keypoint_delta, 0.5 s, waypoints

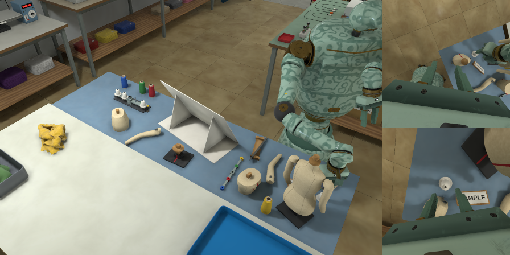R 580 1054 811, 0 100 0, -100 0 -3, 44. L 747 823 971, 13 94 -32, -93 0 -36, 44. Base. Camera 1135, 0 66 75, 100 0 0

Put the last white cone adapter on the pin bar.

R498558496503500498503501498 L500500500 B500500500
